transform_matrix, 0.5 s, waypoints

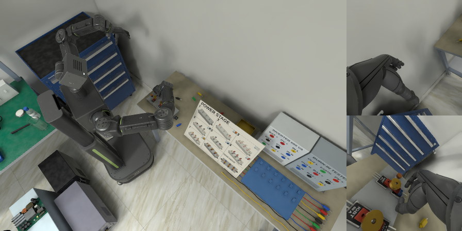R 468 -36 52, 0 0 -100, -20 98 -1, 17, tips 14 19 90, 14 60 91, 5 36 63, -8 34 56, -17 33 50. L 448 331 312, 0 0 -100, -100 0 0, 81, tips 13 10 103, 18 -89 104, 3 -90 105, -11 -90 102, -24 -88 86. Base. Camera 173 -792 1211, 22 42 -88, 82 -56 -7
right matrix: -0.980 -0.200 0.002 0.468 -0.200 0.980 -0.005 -0.036 -0.001 -0.005 -1.000 0.052; gripper: 0.017; thumb: 0.014 0.019 0.090; index: 0.014 0.060 0.091; middle: 0.005 0.036 0.063; ring: -0.008 0.034 0.056; little: -0.017 0.033 0.050
left matrix: 0.000 -1.000 -0.002 0.448 -1.000 0.000 -0.002 0.331 0.002 0.002 -1.000 0.312; gripper: 0.081; thumb: 0.013 0.010 0.103; index: 0.018 -0.089 0.104; middle: 0.003 -0.090 0.105; ring: -0.011 -0.090 0.102; little: -0.024 -0.088 0.086
base: 0.000 0.000 0.000

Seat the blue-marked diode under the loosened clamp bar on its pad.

right matrix: -0.980 -0.200 0.002 0.468 -0.200 0.980 -0.005 -0.036 -0.001 -0.005 -1.000 0.040; gripper: 0.018; thumb: 0.014 0.018 0.091; index: 0.013 0.060 0.091; ring: -0.008 0.033 0.056
